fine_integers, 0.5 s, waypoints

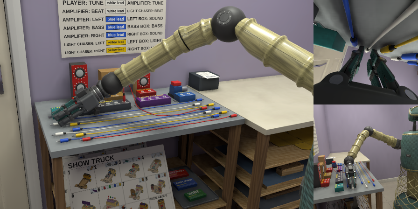R 1043 -17 31, 46 75 -48, -85 52 0, 20. Base. Camera 131 739 503, 51 -79 -34, -83 -55 3
104332,-1691,3137,-10378,18567,6169,1991,0,0,0

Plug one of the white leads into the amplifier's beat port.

104355,-1707,2927,-10459,18547,6119,992,-7,0,10
